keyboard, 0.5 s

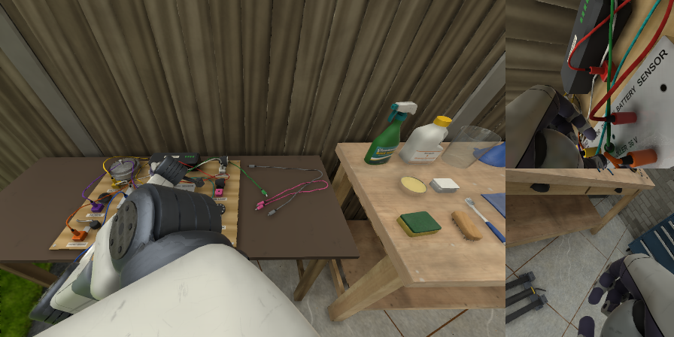R 538 356 -304, 0 100 -1, 85 0 52, 6, tips 18 32 106, 18 62 108, 7 44 74, -10 40 66, -22 39 59. L -355 555 487, -59 80 -9, 15 0 -99, 9, tips 15 -30 124, 15 -63 125, 7 -43 74, -10 -40 66, -21 -39 60. Base. Head 58 43. Camera 1448, 0 69 73, 100 0 0

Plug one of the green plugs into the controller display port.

L> a2 f10 s2
